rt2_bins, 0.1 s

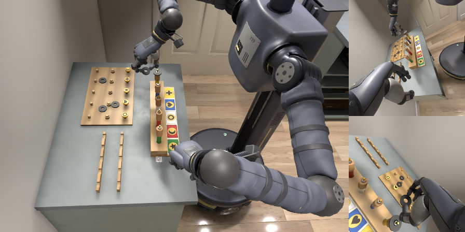R 466 -81 145, 1 0 -100, 98 21 1, 16, tips 17 25 107, 18 67 108, 6 45 65, -10 42 58, -22 41 52. L 414 390 204, 0 0 -100, -21 98 0, 31, tips 15 -24 124, 24 -70 125, 6 -70 125, -10 -40 66, -21 -39 60. Base. Camera 571 695 829, -19 -61 -77, -98 21 8

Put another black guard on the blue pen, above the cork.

0 119 139 128 128 128 128 253 128 128 128 128 128 128 128 128 128 128 128 128 128 128 128 128 128 128 128 128 128 175 128 128 128 128 128 128 128 128 128 128 128 128 128 128 128 128 128 128
